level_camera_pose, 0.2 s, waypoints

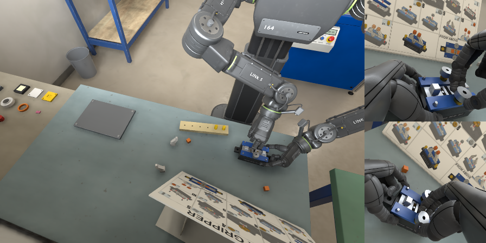R 265 613 303, 2 100 1, -49 2 -87, 14, tips 11 26 104, 19 53 105, 5 53 105, -9 36 47, -18 35 43. L 291 648 269, -81 53 26, 31 0 95, 35, tips 12 -7 104, 13 -72 106, 5 -37 53, -8 -36 47, -19 -35 43. Base. Camera 677, -1 84 54, 100 1 0
R566653326502600501451502413014t500500500i500500500m500500500r500500500l500500500 L573662317419553526531500595035t500500500i500500500m500500500r500500500l500500500 B500500500

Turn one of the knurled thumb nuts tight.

R566653325501600501419501441000t503513496i499496498m500494497 L573662317419553526531500595020t501481498i501520498r499500500l501500500
